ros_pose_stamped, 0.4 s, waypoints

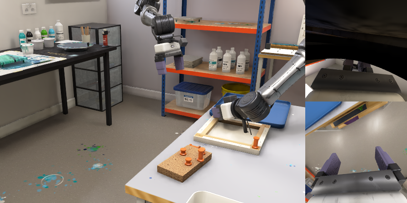R 201 -55 158, -10 24 -97, 92 38 0, 94. L 114 154 40, 11 -90 -41, 99 13 0, 15. Base. Camera 757 1032 462, -38 -86 -34, -92 40 0
right_pose: {position: {x: 0.2012, y: -0.0549, z: 0.1580}, orientation: {x: -0.551, y: -0.824, z: -0.073, w: 0.108}}
right_gripper: {position: 0.0940}
left_pose: {position: {x: 0.1143, y: 0.1544, z: 0.0404}, orientation: {x: 0.555, y: 0.630, z: -0.359, w: 0.407}}
left_gripper: {position: 0.0153}
base: {forward: 0.0000, left: 0.0000, turn_left: 0.000}

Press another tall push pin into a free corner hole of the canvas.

right_pose: {position: {x: 0.2013, y: -0.0563, z: 0.1587}, orientation: {x: -0.551, y: -0.824, z: -0.073, w: 0.108}}
left_pose: {position: {x: 0.1137, y: 0.1557, z: 0.0404}, orientation: {x: 0.553, y: 0.633, z: -0.356, w: 0.409}}
left_gripper: {position: 0.0263}
base: {forward: -0.0001, left: -0.0001, turn_left: 0.000}
